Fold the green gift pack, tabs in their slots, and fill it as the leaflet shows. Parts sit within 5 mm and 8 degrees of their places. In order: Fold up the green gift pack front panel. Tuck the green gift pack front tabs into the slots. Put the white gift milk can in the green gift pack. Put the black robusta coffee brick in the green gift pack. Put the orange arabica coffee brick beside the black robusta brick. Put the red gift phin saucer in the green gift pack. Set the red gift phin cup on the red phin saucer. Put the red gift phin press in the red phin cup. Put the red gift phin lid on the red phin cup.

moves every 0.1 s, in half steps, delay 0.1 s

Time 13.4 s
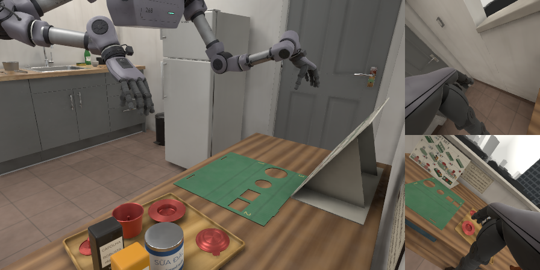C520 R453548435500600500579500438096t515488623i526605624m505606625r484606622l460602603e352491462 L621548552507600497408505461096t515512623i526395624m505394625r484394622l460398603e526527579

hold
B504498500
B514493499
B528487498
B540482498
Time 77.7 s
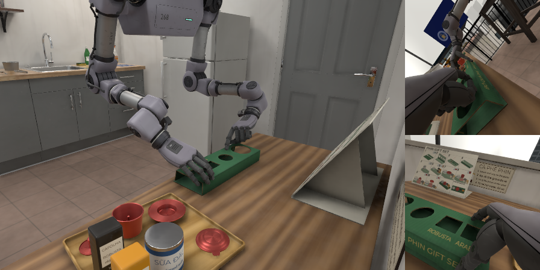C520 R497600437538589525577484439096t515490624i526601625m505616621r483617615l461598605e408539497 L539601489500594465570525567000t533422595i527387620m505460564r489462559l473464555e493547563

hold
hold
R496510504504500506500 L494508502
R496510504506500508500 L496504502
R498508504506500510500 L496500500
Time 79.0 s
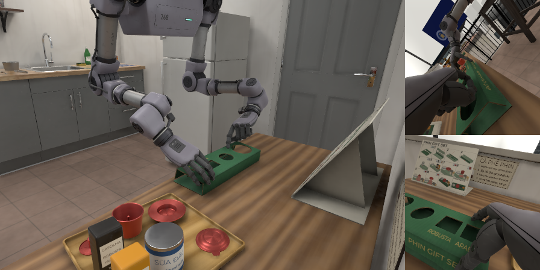C520 R498599436532590530578493438096t516490624i525601626m505615620r483617615l461598605e411540496 L540598489501594466570523568000t533422595i526391622m505460564r489462559l473464555e492547562

hold
Rt500504501i500495501m500497501l500499501 Li500498499
R496508504t500501500i500498500m500499500r500499500l500500501
R496506504t500499500i500501500m500501500r500501500
R496504504r500501499l500501499
R496502504t500499500m500501499r500501499l500501499
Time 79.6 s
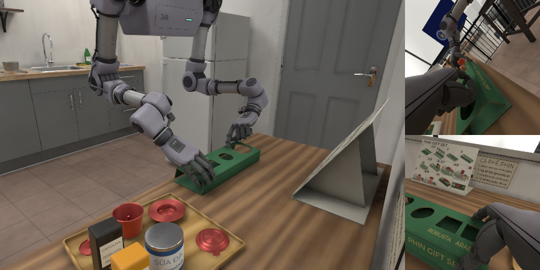C520 R498599436531590530578494438096t516489624i526603625m505617620r483618614l461597606e411540496 L540598489501594466570523568000t533422595i526390621m505460564r489462559l473464555e492547562

Rt500499500i500501500m500501499r500501499l500500499
Rt500497499i500502499m500503497r500503498l499506497
Rt500492496i501512494m500506494r499505496l497512493 Li500501501
Rt500488494i502515491m500509492r499509492l496517489
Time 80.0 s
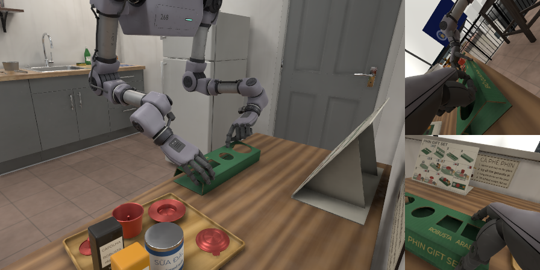C520 R497599437530590531578495438096t515488623i526603625m505619618r482621612l461598605e411540496 L540598489501594466570523568000t533422595i526390621m505460564r489462559l473464555e492547562

R500504502500500498500t500486494i502520486m500510492r499508493l496516488
R502506500496498494500t500489495i502515489m500507494r499508492 L498504500
R500508500492498492500i501505496m500503498r499505496l499506495 L496504502
R500508498492498490500t499495497m500499500r500502498l499503497 L496504502
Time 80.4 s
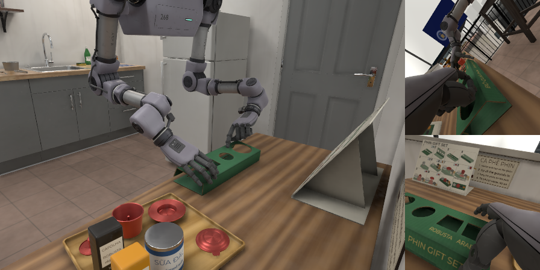C520 R498600437532590529579491439096t516474617i528624612m505630609r481631603l457615593e410540496 L539598489501594466570524568000t533422595i526390622m505460564r489462559l473464555e492547562

R502508500491498488500m500498502r500499501l500501499 L498506502
R502506498491498488500t500502501i500498502l500498502 L498506500
R502506500492498490500t500505502i499495504m500496504r501495505l501495505 L498504502
R502506498492498490500i499494504m500493506r501493507
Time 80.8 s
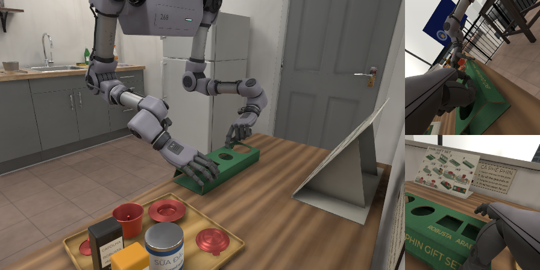C520 R498601436538589524579482441096t515471615i528621614m505628610r481631603l457616593e408539495 L539599489501594466570524568000t533422595i526390621m505460564r489462559l473464555e492547562

R500506500i499494504m500490508r501490509l501496503 L498504500
R500504500t500498499i500498501m500497502r501489509
Rt500502501i500497501m500502498r501491507
Rm500504496
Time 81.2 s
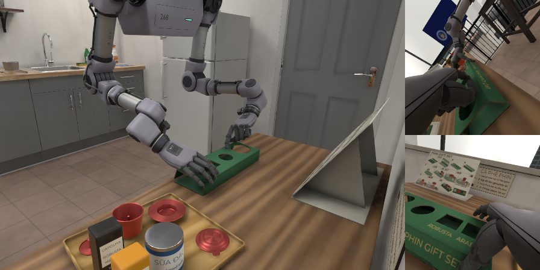C520 R498602436542588521578477442096t515475617i527615619m505620617r482621613l458610597e407539495 L539599489501594466570524568000t533422595i526390622m505460564r489462559l473464555e492547562

Rt500506503i500496502m500500499
Rt499505503i500496502r500499500
Rt500500499i500501500m500498502r500499500
Rt500494497m500497503 Li500500499
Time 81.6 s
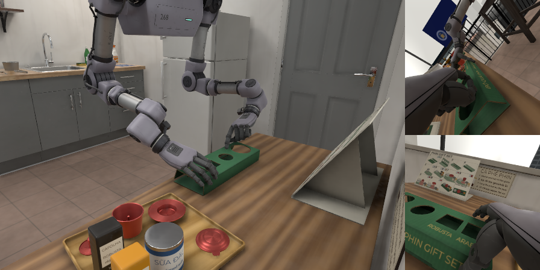C520 R499602436542588521578477442096t515478619i527611620m505622615r483616616l458610597e407539495 L539599489501594466570524568000t533422595i526390622m505460564r489462559l473464555e492547562

Rm500497504
Rm500496503
Rt500501500i500499500m500499500 Li500501501
Rt500518507i500491503m500496500r500497501
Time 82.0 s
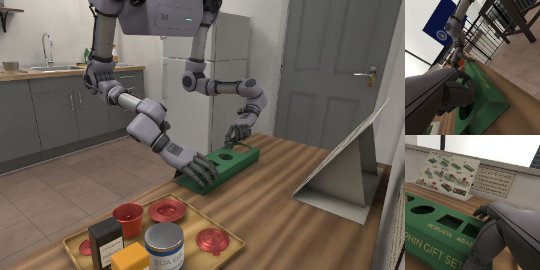C520 R499602436542588521578477442096t515473616i527614619m505619618r483615616l458610597e407539495 L539599489501594466570524568000t533422595i527390620m505460564r489462559l473464555e492547562

Rt500501500i500501500m500498501r500499500
Rt500500499m500498502
Rt500510504i500498501m500498501r500498501l501497502
Rt500530508i499485505m500492502r500497501l500498502
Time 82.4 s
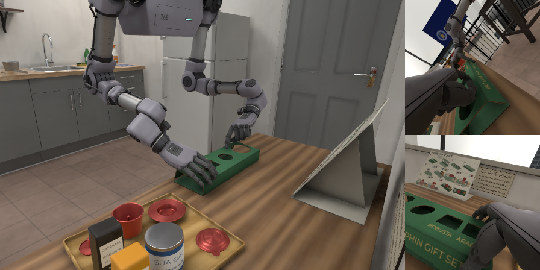C520 R499602436542588521578477442096t515477618i527613620m505616619r483615616l458610597e407539495 L539599489501594466570524568000t533422595i526390621m505460564r489462559l473464555e492547562

Rt501543507i499477506m500488503r500496502l501495503
Ri499482504m500487503r500493502 L500502502
R502502498t502532502i499481505m500484505r500495502l501495503 L498504502
Rt502517502i499488504m500487505r500495502l501495503 L496506504500498500500
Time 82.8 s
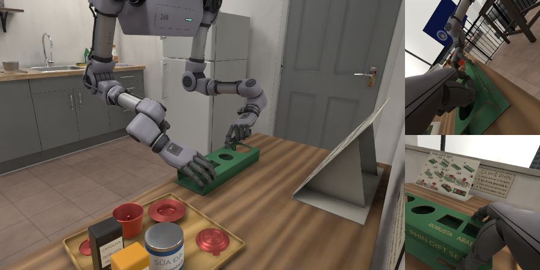C520 R498601436542588521578476442095t514498624i526602624m505614620r483615616l460605601e406539495 L539599489501594466570524568000t533422595i527389621m505460564r489462559l473464555e492547563

Rt501506501i500494502m500490504r500496502l501495503
Rt501497500i500501500m500492503 L494506506
Rt501494499i501504499m500494502
Rt501494499i501506499m500495502 L494506504
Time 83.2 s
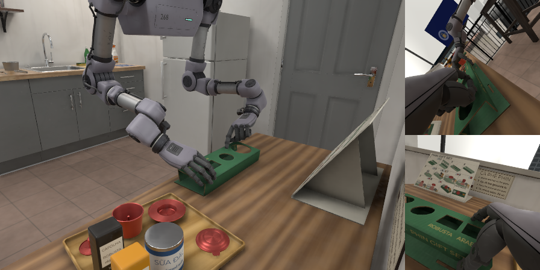C520 R499601435544588520578475442096t514494623i525601626m505612622r483615617l461600604e406539494 L539599489501594465569525568000t533422595i527389621m505460564r489462559l473464555e491547564

Rt501496499m500496501 L496504502502500498500i500502501
Rt501497499i500501500m500497501 L498504502i500502501
R498506504502500502500r500498501
Rt500498500
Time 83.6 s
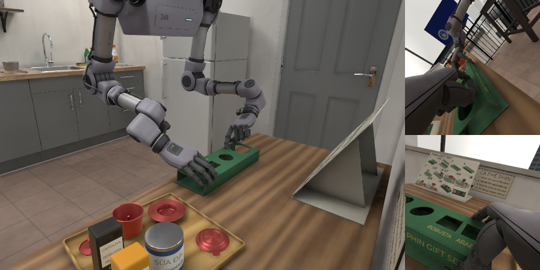C520 R499601435543588520578475442096t515486621i526605625m505613622r483614617l461600604e406539495 L538600489501594466568524569000t533422595i526389621m505460564r489462559l473464555e491547564

Rm500497501 Li500502500
Ri500501500
Rt500501500
L500500502i500502501
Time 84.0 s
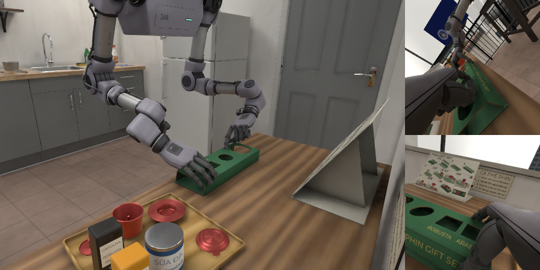C520 R499601436543588520578475442096t515483621i526606624m505613622r483614618l461600604e406539495 L538600489501594466569524569000t533422595i526390621m505460564r489462559l473464555e491547563

Rt500501500m500498501 Li500503501
Rm500499500r500499500
R500504502t500499500m500499500r500501500
Rm500500499l500501500
R502504502t500498499i500502499m500501499r500501499l500501499 Li500503501
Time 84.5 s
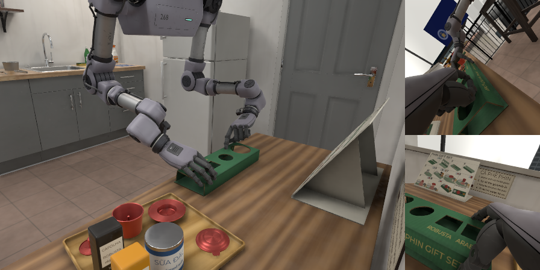C520 R499601436543588520578475442096t516483621i526605625m505614621r483615617l461600604e407539495 L538600490501594466569524569000t533422595i526390621m505460564r489462559l473464555e491547563

Rl500501499
hold
Ri500503499 Li500503502
Rr500499501
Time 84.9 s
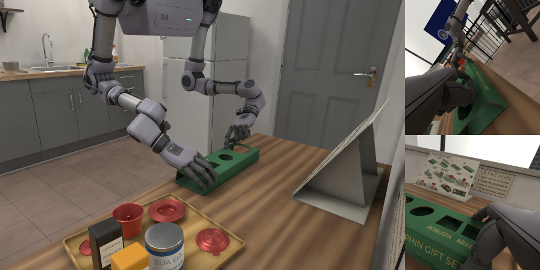C520 R499602436543588521578476442096t516481620i526605625m505615621r483616616l461601603e407539495 L538600490501594466569524569000t533422595i526390621m505460564r489462559l473464555e491547563

R500502500i500504498r500498502 Li500502501
Rr500497502
hold
L500502500
L500504500
R500504502r500498501 L498504500i500502501
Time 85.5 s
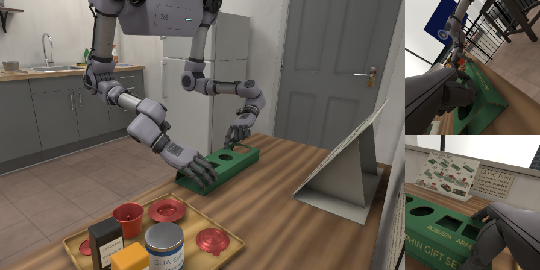C520 R499602436543588521578476442096t516481620i526606624m505615620r483614618l461601603e407539494 L538600490501594466569524569000t533422595i526390621m505460564r489462559l473464555e491547563

Rt499502501m500499501r500497501l499503499 L498506500502498500500
R500504500i500501499m500498501r500498501l500502500
Rt500512504i499493503m500496501r500497501l500499501
R502502500t500527505i499485504m500493501r500495502
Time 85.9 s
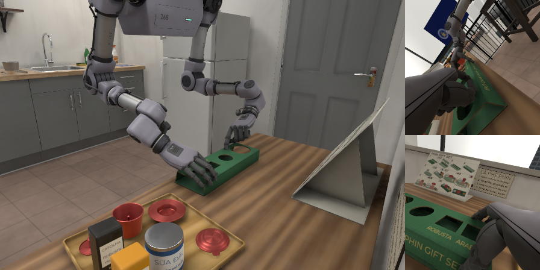C520 R499602435543588521578476442096t515481620i526605624m505615621r483614618l460604602e407539494 L538600490501594466568524569000t533422595i526390622m505460564r489462559l473464555e490547563

R502504500t501539505i499479505m500490502r500494502
Rr500494502
R500504500t502530503i499479504m500489502r500492502l500499501 Li500502500
Ri499480504
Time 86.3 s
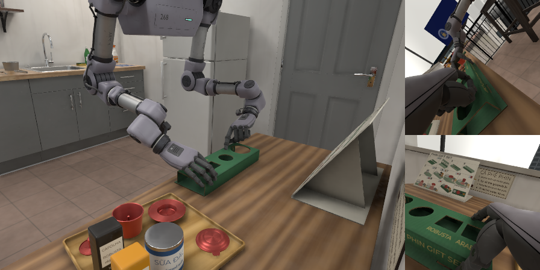C520 R499602435543588521578475442096t514490622i526602626m505613621r483613619l461601604e407539494 L538600490501594466568524569000t533422595i526390621m505460564r489462559l473464555e491547563

Rt503525503
Rt502522502i499483503
Rt502520502i499484503 Li500503501
Rt502519502i499486503m500491502r500492502
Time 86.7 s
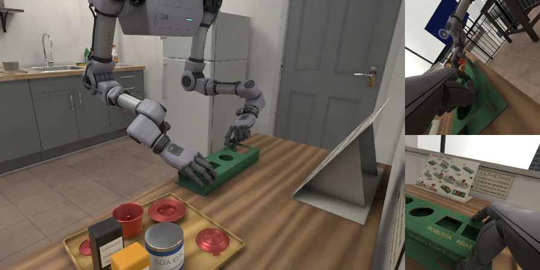C520 R500601435544587520578474443096t514494623i525599626m505611621r483612618l461600604e406539494 L538600489501594466568524569000t533422595i527389621m505460564r489462559l473464555e491547563

Rt502513502i500491502m500495501r500496501 Li500504502
Rt502506502i500495502m500498501r500497501
Rt502501501i500497501m500499501r499498501
Rt502497499i500499500r499497501
Rt501497499i500499500m500499500r500497501 Li500503501
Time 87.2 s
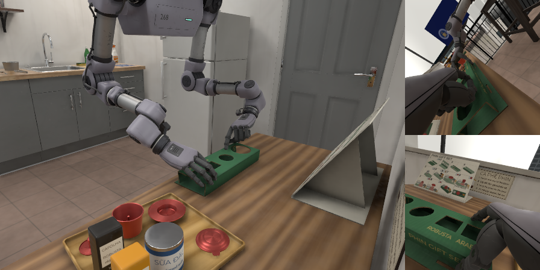C520 R499602435544588520578474443096t515490623i526602626m505613621r483614618l461600604e406540494 L538600489501594466568524569000t533422595i526390621m505460564r489462559l473464555e491547563

Rt500497499i501500500
Rt500499500i501500500m500498500r500495502
Rt500510502i500495501r500498501
Rt500520503i499490502m500495501r500497501
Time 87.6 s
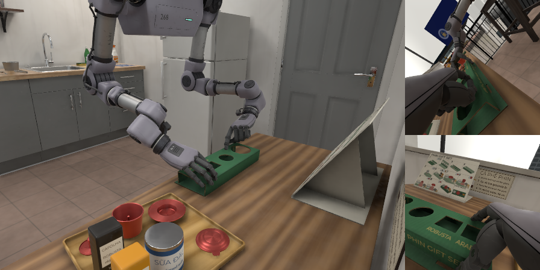C520 R500601435544588520578475443096t516487622i525601626m505613621r483613618l461600604e407540494 L538600489501594466568524569000t533422595i526390621m505460564r489462559l473464555e490547563

Rt500520503i499489502m500494501r500495501
Rt500521504i499486502m500486505r500494502
Rt500517505i499486501m500489505r500496501l501497502
Rt500512504i499489500m500491504r500498501l501495502
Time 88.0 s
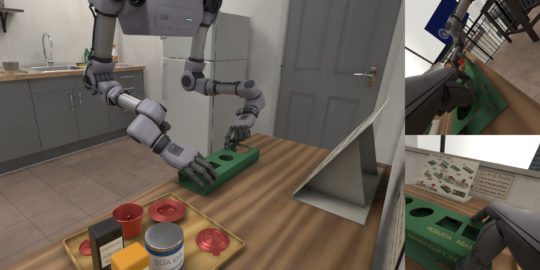C520 R500601435544587520578474442096t515491623i525598626m505611622r483613618l461600605e406539494 L538600489501594466568524569000t533422595i526390621m505460564r489462559l473464555e490547563

Rt500509503i500494500m500493503 Li500502501
Rt501507502i500497500m500493502r500497501 L498506502
Rt500505502i500499501m500496501r500498501l500501500 L498506502500500498500
Rt500501501i500500501m500499500r500499500l500502499
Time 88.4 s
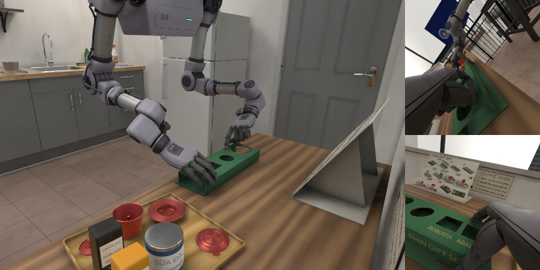C520 R500601435544588520578474443096t515488623i525597626m505613623r483615618l462595607e406539494 L538600489501594466568524570000t533422595i526390621m505460564r489462559l473464555e491547563

Rt500501500m500499500r500499500l500502499 L496506502502500498500
Rt500501500i500500501m500499500r500500499l500501499
Rt500499499i500501500m500500499l499504498
Rt500498499r500501499l499504498
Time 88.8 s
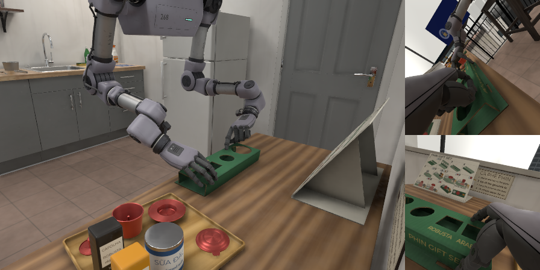C520 R500601435544588520578474442096t515488623i525599626m505615623r483616616l462594607e407539494 L538600489502594465567525570000t533422595i526390621m505460564r489462559l473464555e490547564

Ri500501500m500500499l499504498
Rt500499500l499504498
Rt500501500
Rt500501500
Rl500502499
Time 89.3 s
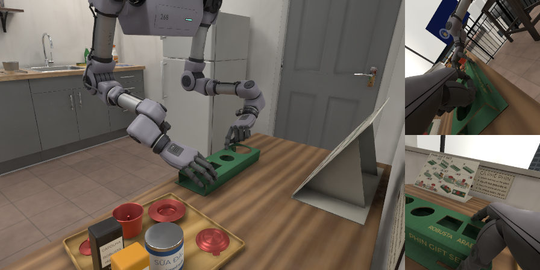C520 R500601435544588520578475442096t515487622i525601626m505616621r483618616l461597606e407539494 L538600489502594465567525570000t533422595i526390621m505460564r489462559l473464555e490547564

hold
Ri500499500
Rr500499501
Rm500498501
L496504502
Ri500498501 L496502502
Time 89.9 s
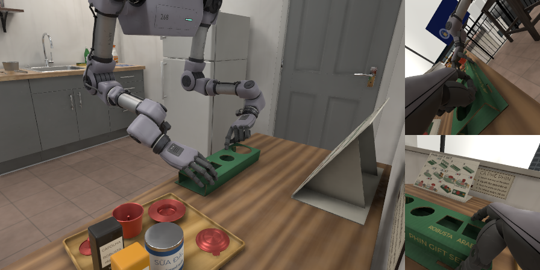C520 R500601435544588520578475442096t515488622i525601626m505616621r483618616l461597606e407539494 L538600489502594465567525570000t533422595i526390621m505460564r489462559l473464555e490547564

Rr500498500
L498502502
Ri500498501m500498501 L498500502
hold
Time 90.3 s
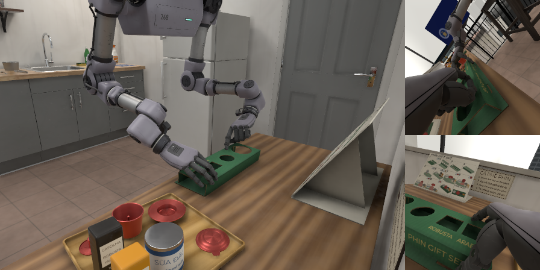C520 R500601435544588520578475442096t515488622i525600626m505616622r483617616l461597606e407540494 L538600489502594466567524570000t533422595i526390622m505460564r489462559l473464555e490547563

Rm500498501 Li500501500
Ri500497501
hold
L500500500
Rt500501501r500498501
Rm500497501
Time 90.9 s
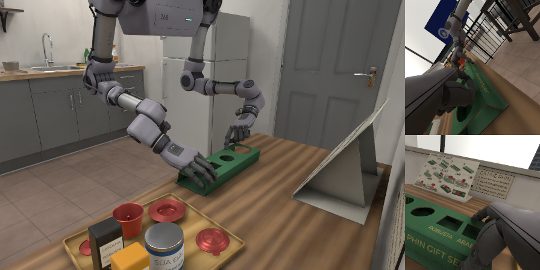C520 R500601435544588520578475442096t515487622i525600626m505616622r483617615l461597606e407540494 L538600489502594466567524570000t533422595i526391621m505460564r489462559l473464555e490547563

R498508502500500502500
Li500500501
R498510504500500500500m500497500r500499501
R498510504500500500500
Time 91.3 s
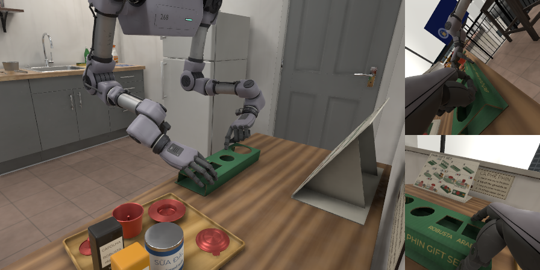C520 R500601435544588520578474443096t515486622i525600626m505615622r483617616l461597606e407539494 L538600489502594466568524570000t533422595i526390622m505460564r489462559l473464555e490547563

R498510504500500500500t500503501
Li500501500
R498508502500500502500t499504501
Ri500497501r500498501
Li500499499
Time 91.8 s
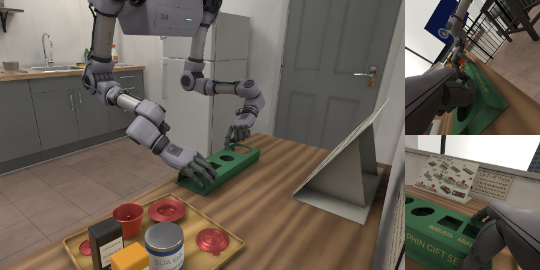C520 R500602435546587519577472443096t515486622i525600626m505615621r483617616l461597606e406539494 L538600489502594466568524570000t533422595i526390622m505460564r489462559l473464555e490547563

Rm500498501
R498508502502500502500t499505501i500496501 Li500499499
R498508502506500502500 L498500502
R498506504510500502500 L498498502
R498506504510500502500t499502500i500499500m500495501r500495502l499502499
R496506504510500502500t500506501m500494501 L500498502
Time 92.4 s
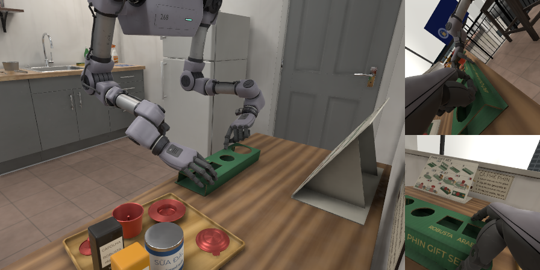C520 R500602435546586522577473442096t515487622i525601626m505616621r483618616l461597606e405539493 L538600489502594466568524570000t533422595i527389621m505460564r489462559l473464555e490547563

R496508504t501506502
R498508504504500502500i500498501
R498508504504500502500i500497501 L498500502i500501501
Rr500496502
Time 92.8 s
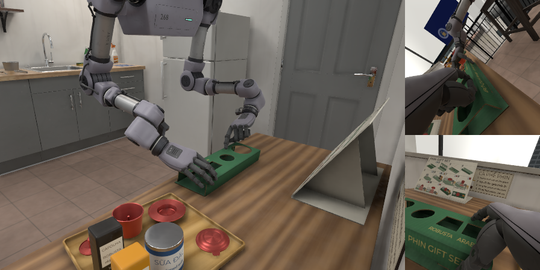C520 R500601435547585524577475441096t515488622i525601626m505615621r483618616l461599605e404540491 L538600489502594466568524570000t533422595i527389621m505460564r489462559l473464555e490547563

hold
hold
Li500501500
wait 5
R496508504502500502500
R498510504t502505502r500495502
R498510504500500500500 L500502500
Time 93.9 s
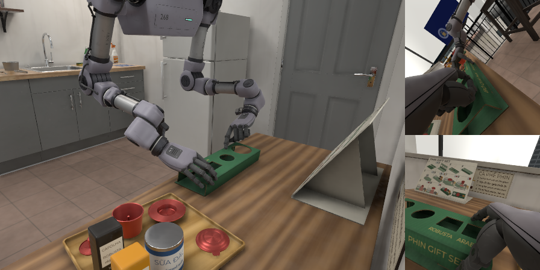C520 R499601435547585525577474441096t515488623i525601626m505615621r483618616l461599605e404540491 L538600489502594466568524570000t533422595i526390621m505460564r489462559l473464555e489547563

hold
R498510504500502500500 L500502502
R498510504 L500502502
R498510504
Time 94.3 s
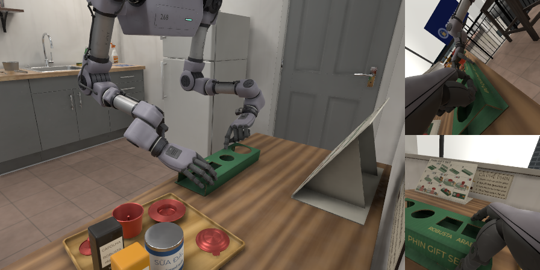C520 R499602435548584524577472442096t516487623i525600626m505615621r483617616l461599605e404539490 L538600489502594466568524570000t533422595i526390621m505460564r489462559l473464555e490547563

R498510504502500502500
hold
hold
L500504502
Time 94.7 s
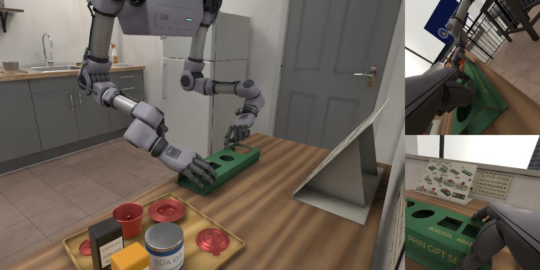C520 R499602435549584523576472442096t516487623i525601626m505615621r483617616l461599605e404539490 L538600489502594466568524570000t533422595i526390621m505460564r489462559l473464555e490547563

Rt499505501m500494502r500496501 L500506502
L498506502
R496508506 L498506502
R494508506r500498501 L496506504
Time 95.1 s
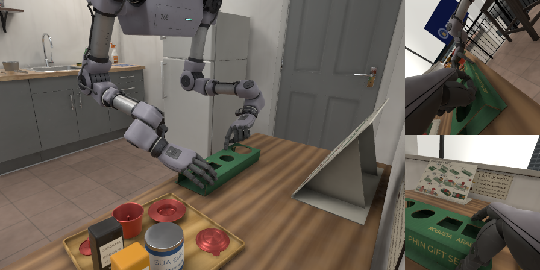C520 R500602435549584523576471442096t515487623i525600626m505615621r483617616l461599605e403539490 L538601489502594466568524570000t533422595i526390621m505460564r489462559l473464555e490547563

R492508508 L494504506i500501501
R490508508 L492504506
R490508508r500496501
Rm500493502
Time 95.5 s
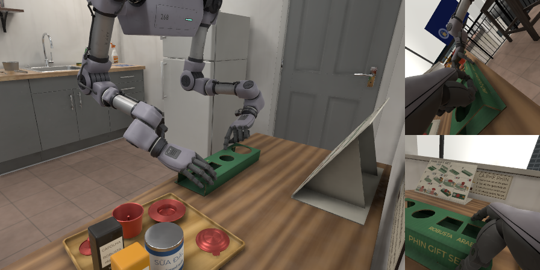C520 R499602436549584523576471442096t515488623i525601626m505615621r483618615l461599605e403539491 L537601490502594466567524570000t533422595i527389621m505460564r489462559l473464555e489547564

hold
Rr500497501
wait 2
L496508504
L496510504
R494510506t500503501 L496512504
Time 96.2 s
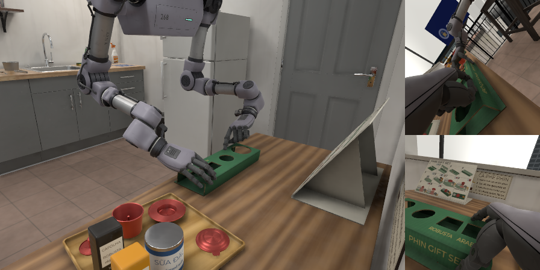C520 R499602436549584523576472442096t515488623i525601626m505615621r483618615l461599605e403539491 L537601490502594465567525570000t533422595i527388621m505460564r489462559l473464555e489547564

L494514502
L494514504i500503501
L492512506
R492510508 L490512506i500504501
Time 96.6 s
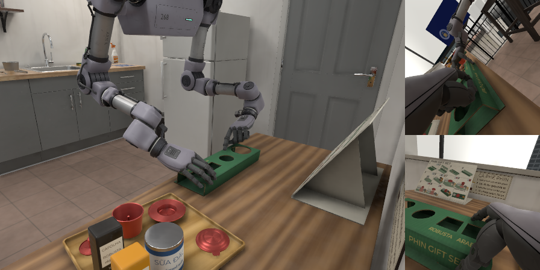C520 R499602436550584523576471442096t515488623i525601626m505615621r483618615l461599605e403539491 L537602490501594465567526570000t533422595i527387620m505460564r489462559l473464555e490547565

Li499506502
R490508508 L488512509
Li499506502
hold
